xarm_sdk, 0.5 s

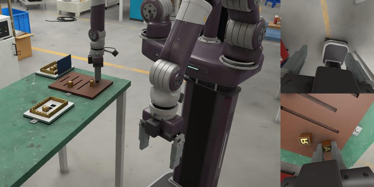R 125 -486 841, 0 0 -100, -58 -81 0, 21. L 484 204 967, 0 0 -100, 0 -100 0, 94. Base. Camera 980 567 1459, -66 -59 -46, -68 73 5
right.set_servo_cartesian([124.7, -485.5, 841.1, 179.9, 0.2, -35.6])
right.set_gripper_position(192)
left.set_servo_cartesian([483.7, 204.2, 967.4, -179.9, 0.1, 0.0])
left.set_gripper_position(850)
base.move(0.0, 0.0, 0.0)

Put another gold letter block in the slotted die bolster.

right.set_servo_cartesian([145.3, -481.0, 888.1, 180.2, 0.1, -31.5])
right.set_gripper_position(2)
left.set_servo_cartesian([483.5, 204.4, 967.4, -180.0, 0.1, 0.0])
